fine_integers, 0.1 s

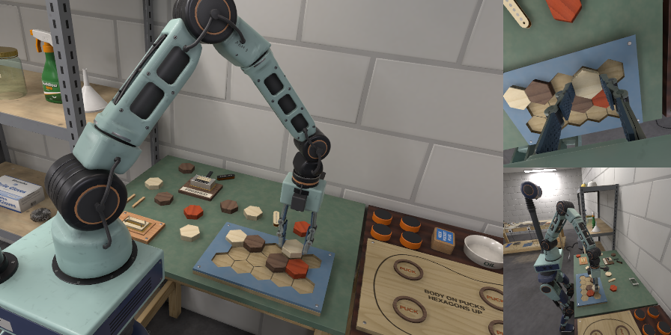R 372 -316 55, 0 0 -100, 0 -100 0, 51. Base. Camera -383 -426 657, 84 27 -47, 35 -93 8
37247,-31579,5474,-31376,-37,-29,5088,0,0,0

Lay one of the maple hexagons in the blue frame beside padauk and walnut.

37299,-31455,5132,-31377,-35,-38,4302,-12,-22,-4
